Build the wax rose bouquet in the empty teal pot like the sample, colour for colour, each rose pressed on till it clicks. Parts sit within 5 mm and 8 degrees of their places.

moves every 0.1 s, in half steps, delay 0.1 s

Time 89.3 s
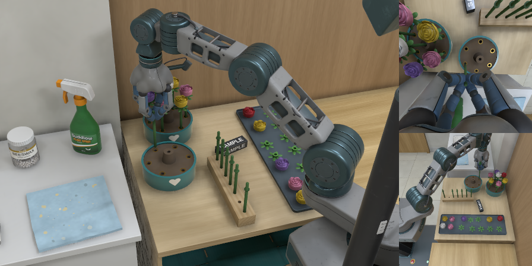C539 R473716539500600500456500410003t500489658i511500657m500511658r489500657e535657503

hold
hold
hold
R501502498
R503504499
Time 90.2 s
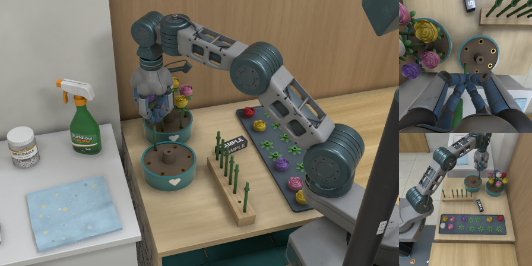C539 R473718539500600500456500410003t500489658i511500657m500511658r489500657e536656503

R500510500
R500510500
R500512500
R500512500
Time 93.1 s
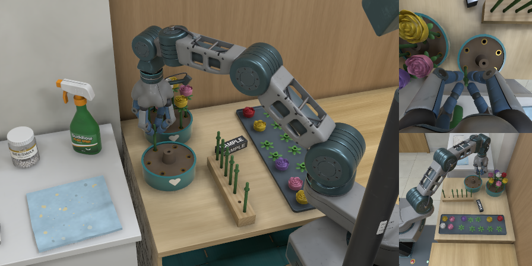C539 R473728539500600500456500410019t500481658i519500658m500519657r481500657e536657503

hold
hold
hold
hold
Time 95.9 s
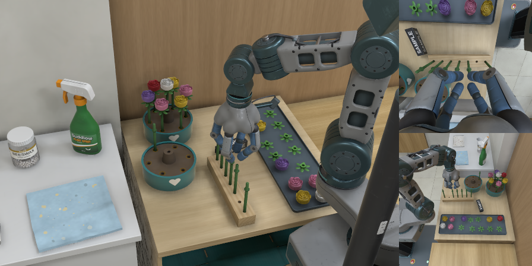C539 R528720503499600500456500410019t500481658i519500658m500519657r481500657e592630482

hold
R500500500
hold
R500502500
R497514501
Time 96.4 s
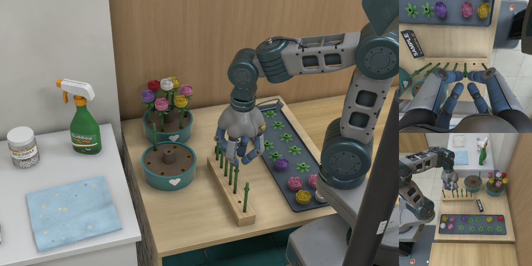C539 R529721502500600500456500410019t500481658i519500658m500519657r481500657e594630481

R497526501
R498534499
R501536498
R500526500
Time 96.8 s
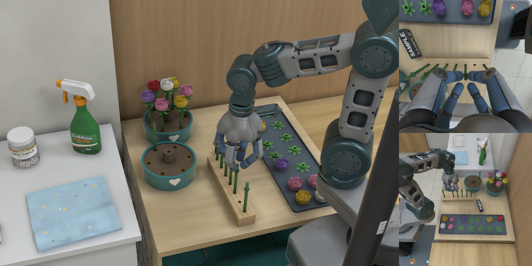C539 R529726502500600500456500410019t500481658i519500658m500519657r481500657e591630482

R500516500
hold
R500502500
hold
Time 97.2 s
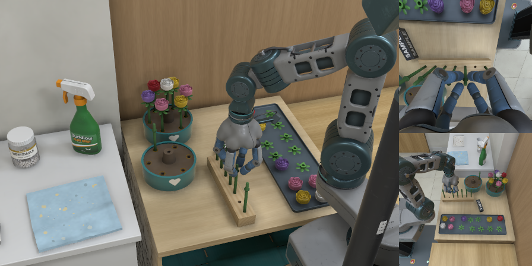C539 R529730502500600500456500410019t500481658i519500658m500519657r481500657e589630483

hold
Rt500506500i495500500m500495500r505500500
hold
Rt500506500i495500500m500495500r505500500
Rt500506500i495500500m500495500r505500500
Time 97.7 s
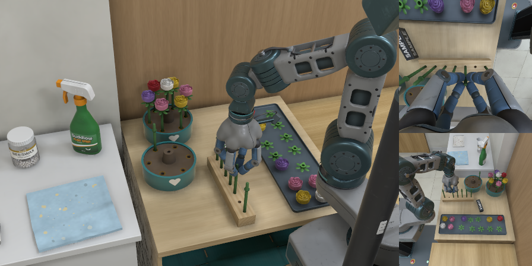C539 R529730502500600500456500410010t500486658i515500658m500515657r485500657e589630483

Rt500506500i495500500m500495500r505500500
Rt500502500i494500500m500499500r505500500
Ri499500499m500500499r506500499
Rt500506497i494500497m500493497r505500497
Rt500509496i490500494m500488495r509500495
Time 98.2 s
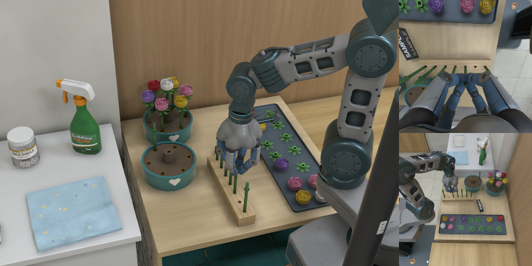C539 R529730502500600500456500410006t500489659i512500659m500514658r489500659e589630483

Rt500508496m500489495r508500495
Rt500506497i492500496m500491496r506500496
Rm500492496
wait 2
R500488500
R500474500i492500496m500491496r507500497
R500460500i491500495m500491495
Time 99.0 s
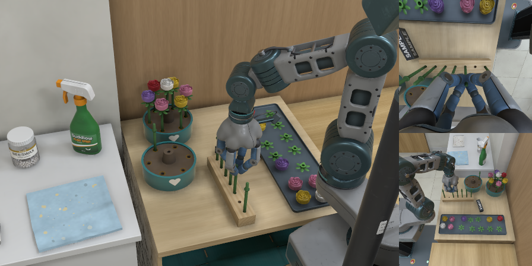C539 R529729502500600500456500410003t500491658i512500658m500513658r489500657e590630483

R496454502
R469454513t500507496m500490495r508500496
R443460524i490500495m500489495r509500495
R421466530m500489494
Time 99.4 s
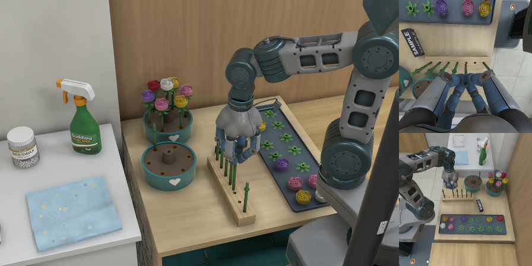C539 R526720503500600500456500410003t500491658i512500658m500513658r489500658e591630482

R413470535
R409476537
R407480536
R407482536
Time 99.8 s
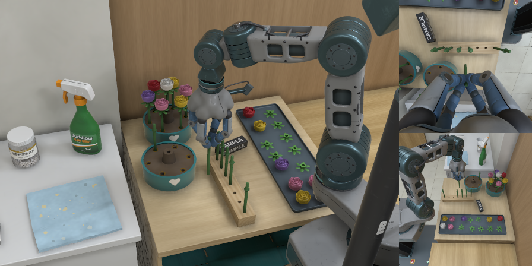C539 R508713510500600499456500410003t500491658i512500658m500512658r489500657e574632486

R406486537
R405490539
R406496537
R409506537
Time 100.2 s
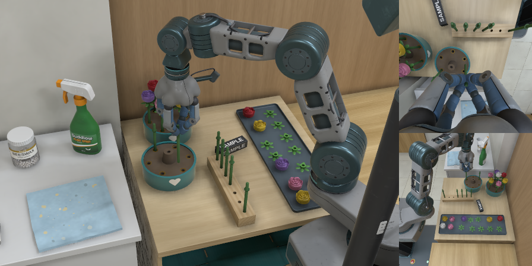C539 R488710518501600499456500410003t500491658i512500658m500512658r489500657e554639491

R416518534
R440530524
R465532512
R487518505
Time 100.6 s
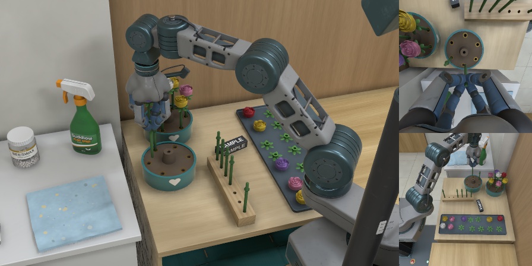C539 R471714525501600499456500410003t500491658i512500658m500512658r489500657e537651495

hold
R500500500
R501500498502500501500i489501494r509501495
hold
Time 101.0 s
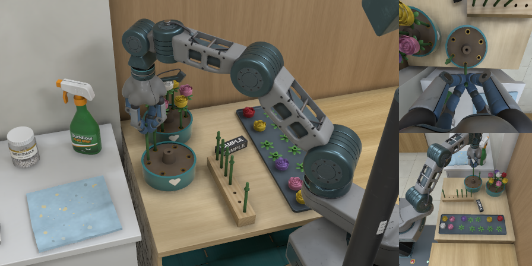C539 R469716525500600500456500410003t500491658i512500658m500512658r489500657e535653496

hold
hold
R503502499
R504506498
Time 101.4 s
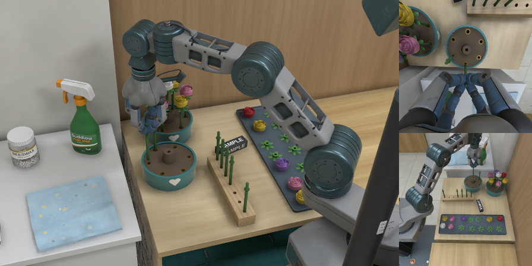C539 R470716525500600500456500410003t500491658i511500658m500512658r489500657e535652495

R501508498
R500510500
R500512500i489501495m501489495r508501496
R502512501
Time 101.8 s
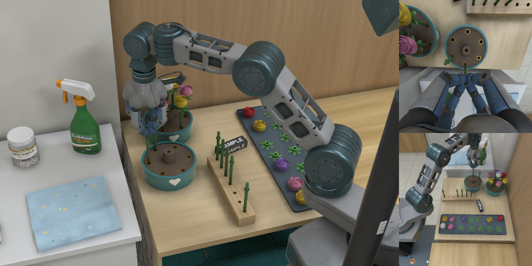C539 R470718525500600500456500410003t500491658i511500658m500512658r489500657e536652495

R500510500i489501494m501489494r508501495
R500510500i489501494m501489494r509501495
R500510500i489501494m501489494r509501495
R500512500i489501494m501489494r509501495
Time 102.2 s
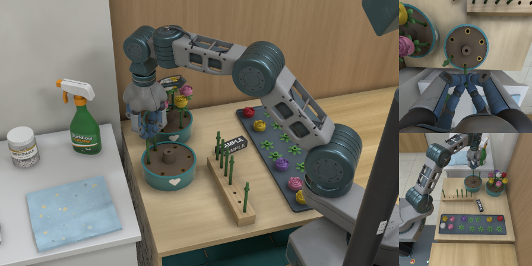C539 R470720525500600500456500410003t500491658i511500658m500512658r489500657e536652495

R500512500i489501494m501489494r509501495
R500512500i489501494m501489494r509501495
R500510500i489501494m501489495r508501496
R500510500i489501494m501489495r508501496
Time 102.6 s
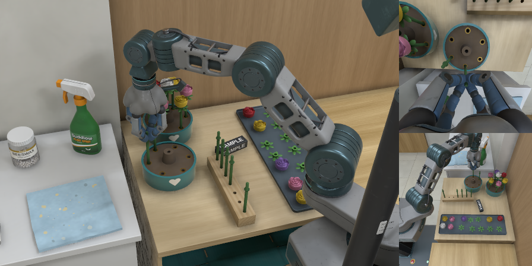C539 R470723525500600500456500410003t500491658i511500658m500512658r489500657e536652496

R499510502i489501494m501489494r508501496
R499512502i489501494m501489494r509501496
R500512500i489501494m501489494r509501496
R500510500i489501494m501489494r509501496
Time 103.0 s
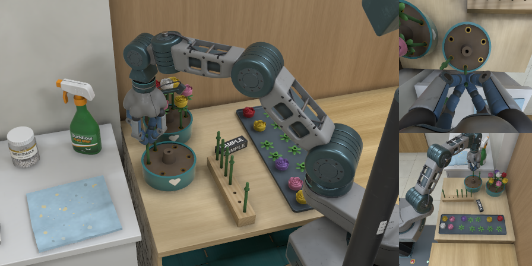C539 R469725525500600500456500410003t500491658i511500658m500512658r489500657e535653496

R500508500i489501494m501489494r509501495
R500506500i489501494m501489494r509501495
Ri489501494m501489494r509501495
Ri489501494m501489494r508501495
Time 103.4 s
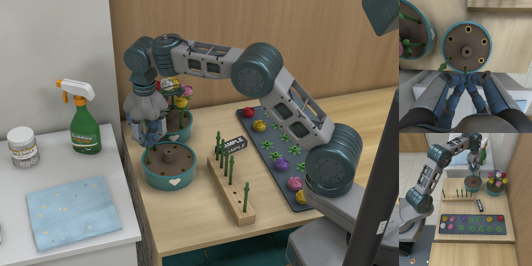C539 R469727525500600500456500410003t500491658i511500658m500512658r489500658e535653496

R500500500i489501494m501489494r508501495
Rt500505497i491501495m501491495r507501496
Rt500502499i497500498m500497498r503500499
Rt500499500i501500500m500501500r499500500
Rt500497500i503500500m500503500r497500500
Rt500495500i505500500m500504500r495500500
Rt500491500i508500500m500508500r492500500
Rt500493500i505500500m500504500r495500500
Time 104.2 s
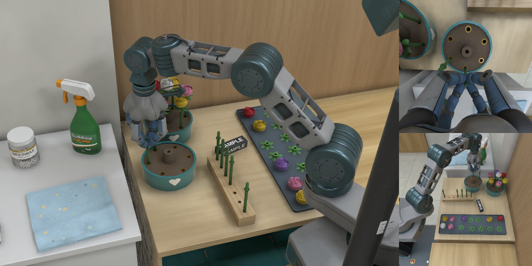C539 R469728525500600500456500410009t500487658i515500658m500516658r486500657e535653496

Rt500497500m500501500
hold
Ri499500500
hold
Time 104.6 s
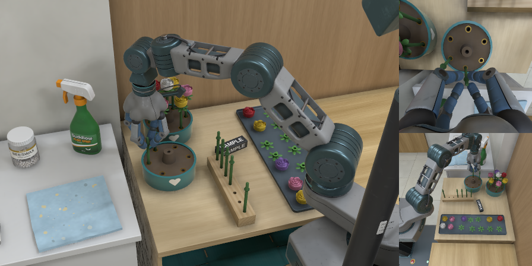C539 R469728525500600500456500410019t500481658i519500658m500519658r481500657e535653496

hold
hold
hold
hold
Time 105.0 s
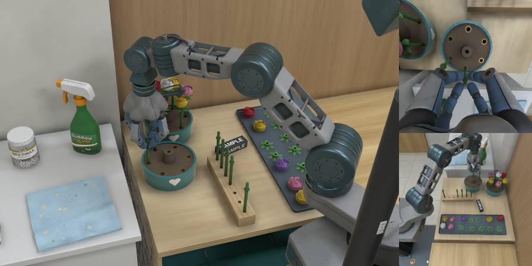C539 R469728525500600500456500410019t500481658i519500658m500519658r481500657e535653496

hold
hold
hold
R500490500
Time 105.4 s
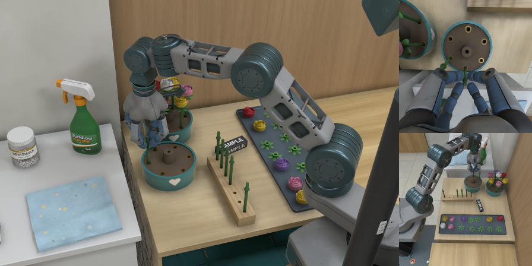C539 R469728525500600500456500410019t500481658i519500658m500519658r481500657e535653496

R500478500
R500468500
R506462499
R532458493
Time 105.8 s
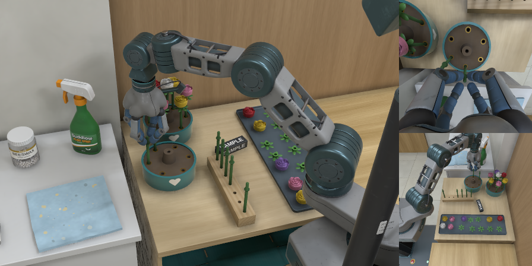C539 R469723525500600500456500410019t500481658i519500658m500519658r481500657e535653496

R563458483
R589470476
R600486474
R604496472
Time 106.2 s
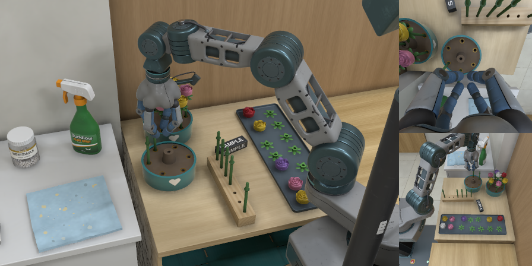C539 R481716522499600501456500410019t500481658i519500658m500519658r481500657e547643493

R605500470
R605506470
R604510472
R601514473
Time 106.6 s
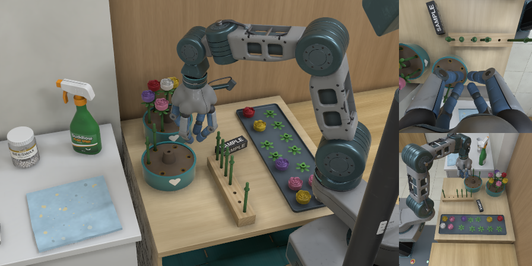C539 R503716516499600501456500410019t500481658i519500658m500519658r481500657e569634489

R596518474
R575520479
R551520486
R523514494
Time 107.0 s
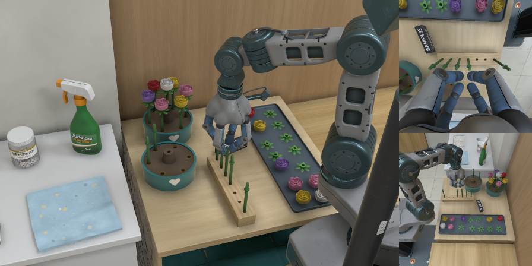C539 R523719511499600501456500410019t500481658i519500658m500519658r481500657e587631485

hold
R500500500
hold
R500502500
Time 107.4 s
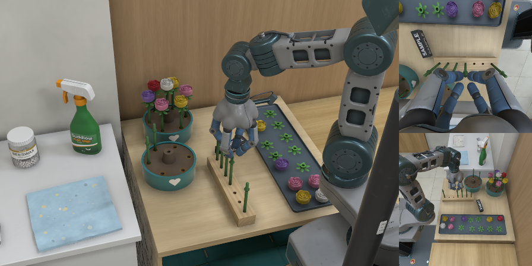C539 R526721510500600500456500410019t500481658i519500658m500519658r481500657e589630485

R500514500
R498528499
R500534500
R500534500
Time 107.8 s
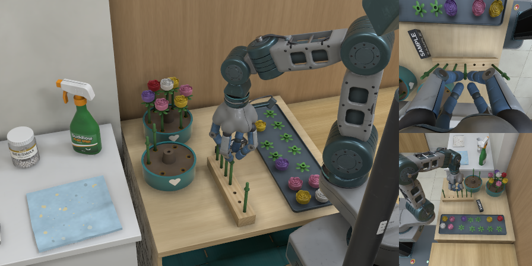C539 R526725510500600500456500410019t500481658i519500658m500519658r481500657e588631485

R500526500
R500516500
hold
R500502500
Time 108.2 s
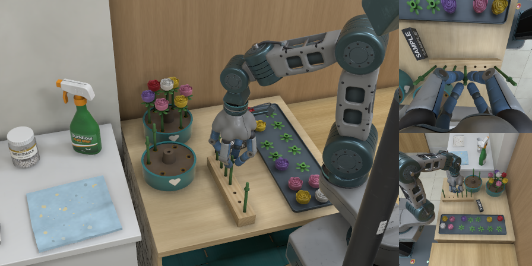C539 R526730510500600500456500410019t500481658i519500658m500519658r481500657e585631486

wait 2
Rt500506500i494500500m500494500r505500500
hold
Rt500506499i494500499m500494499r505500500
Rt500506499i494500499m500494499r505500500
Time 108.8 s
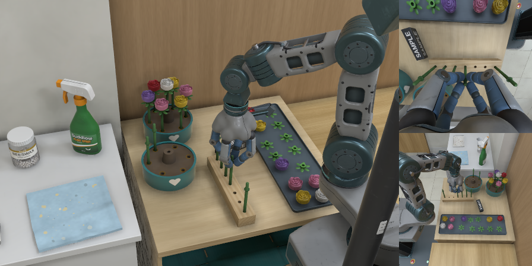C539 R526730510500600500456500410010t500486658i515500658m500515658r484500658e585631486

Rt500506500i494500500m500495500r505500500
Rt500500499i499500500m500499500r505500500
Rt500503498i496500498m500496498r504500498
Rt500506496i491500494m500491494r508500495
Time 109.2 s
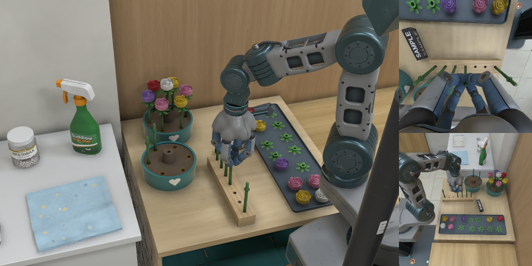C539 R526730510500600500456500410005t500488658i512500659m500513659r488500659e585631486

hold
Rt500505498i493500496m500493496r506500496
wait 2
R500486500
R500472500
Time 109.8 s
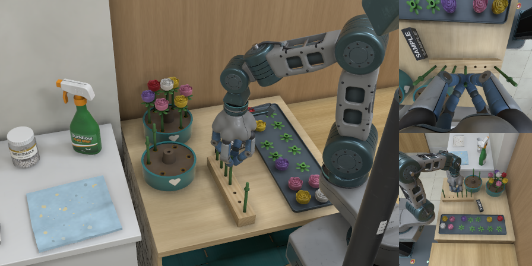C539 R526730510500600500456500410003t500490658i511500657m500512657r488500657e585631486

R502462501i493500496m500492496r507500496
R496456502
R471452507t500505497i492500496
R443452512m500491496
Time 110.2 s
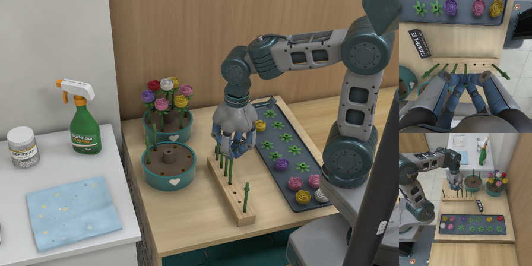C539 R526723510500600500456500410003t500490658i511500657m500512657r488500657e588631485

R424464523t500506497i491500495m500490495r508500496
R416476534i490500495r509500496
R414486548
R417492557
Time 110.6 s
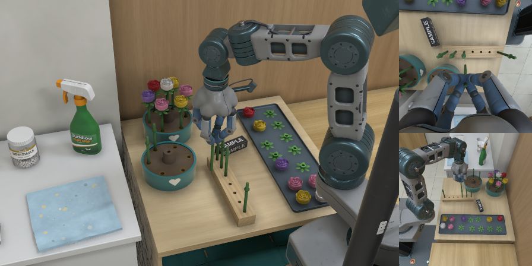C539 R511714515500600500456500410003t500490657i511500657m500512657r488500657e576632488

R426496565
R433500573
R443506580
R453510579
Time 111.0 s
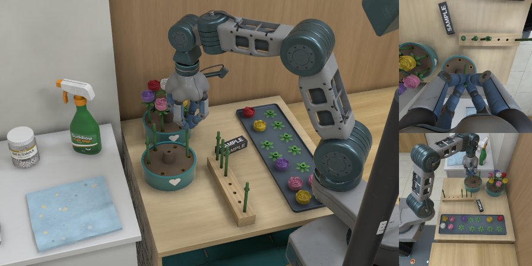C539 R495713528501600500456500410003t500490657i511500657m500512657r488500657e558639496

R470514564
R484516545
R494510523
hold
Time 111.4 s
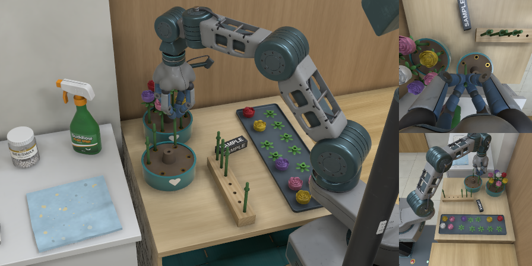C539 R487716542500600500456500410003t500490657i511500657m500512657r488500657e548647504

hold
hold
hold
R502502501
R503506499
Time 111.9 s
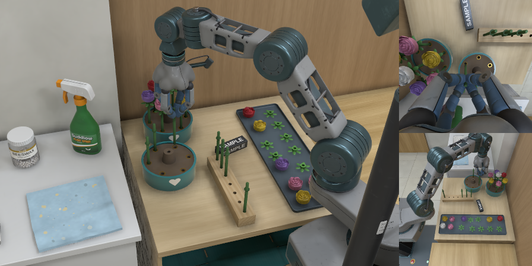C539 R487716543500600500456500410003t500490657i511500657m500512657r488500657e548648504

R503510499
R500510500
R500510500
R500512500
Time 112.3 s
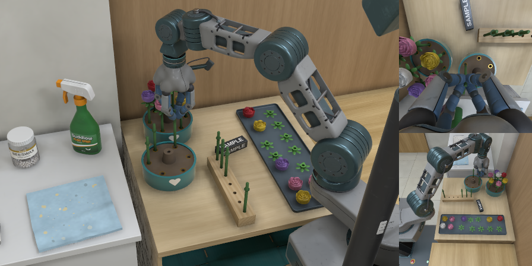C539 R488718543500600500456500410003t500490657i511500657m500512657r488500657e548648504

R500512500
R500510500
R500510500
R500512500
